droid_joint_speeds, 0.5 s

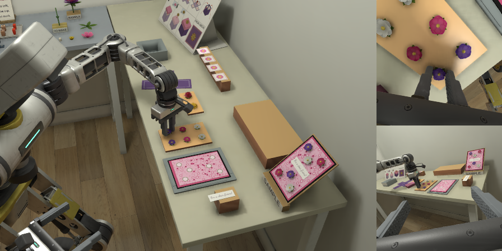R joints 6 19 37 139 -77 88 -25, 334 -200 180, 48 87 -7, 87 -49 -2, 110. L joints 99 70 -99 110 -87 89 8, 404 328 26, 0 0 -100, -52 -85 0, 24. Torso joints 287. Base. Camera 692 -668 929, -16 74 -65, 98 21 0

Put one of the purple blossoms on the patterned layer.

[0.00, 0.00, 0.00, 0.00, 0.00, 0.00, 0.00, 0.00, 0.03, 0.00, 0.02, -0.01, 0.03, 0.04, 0.00, 0.79, 0.000, 0.000, 0.000, 0.000]
